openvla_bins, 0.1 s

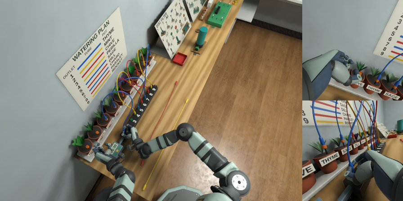R -172 181 1162, -87 -10 48, 26 -92 29, 1, tips 18 30 90, 16 47 91, 5 38 53, -9 37 47. L -246 216 960, -13 -67 73, 99 -3 15, 11, tips 15 -22 91, 14 -56 92, 5 -36 62, -8 -34 56. Base. Camera 1151, -1 -48 -88

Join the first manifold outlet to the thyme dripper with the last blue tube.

128 129 129 128 128 128 0 128 128 127 128 128 128 128 128 128 128 128 128 128 128 128 128 128 128 35 128 128 128 128 128 128 128 128 128 128 128 128 128 128 128
